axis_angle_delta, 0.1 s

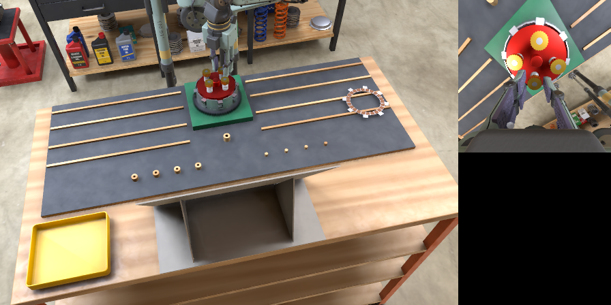R 510 28 139, 0 0 -100, -64 -77 0, 31. Base. Camera 1438 -110 926, -60 10 -79, 20 98 -3

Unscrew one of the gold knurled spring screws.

position: 0.0 0.0 0.0; gripper: 1.2
base: 0.0 0.0 0.0
